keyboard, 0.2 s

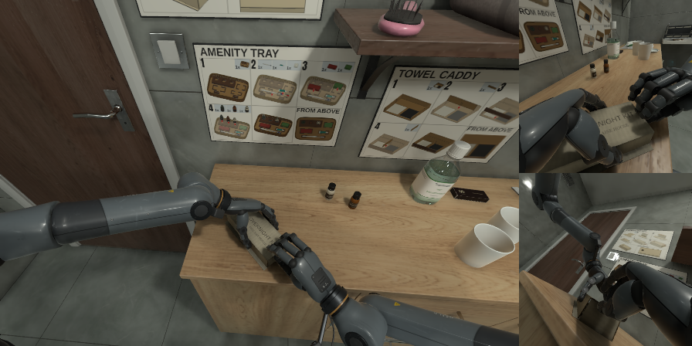R 45 539 250, -58 50 64, -31 -87 39, 13, tips 17 40 123, 26 75 125, 6 64 124, -15 76 121. L 2 557 320, 33 85 -41, -77 -1 -64, 71, tips 17 -4 124, 28 -91 125, 6 -92 124, -17 -93 121. Base. Camera 1387, 0 71 71, 100 0 0

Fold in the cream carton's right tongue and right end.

R> a3 w3 x13 thumb 1 1 -1 L> x15
